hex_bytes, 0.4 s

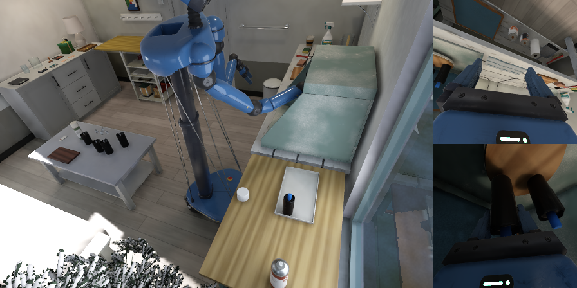R 505 954 1325, 38 90 21, -48 0 88, 53. L 168 943 1819, 56 82 -6, 11 0 99, 94. Base. Camera 1993, -8 66 75, 99 12 0

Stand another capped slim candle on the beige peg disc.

8357F985A80080080085E800800800800800800000800800800
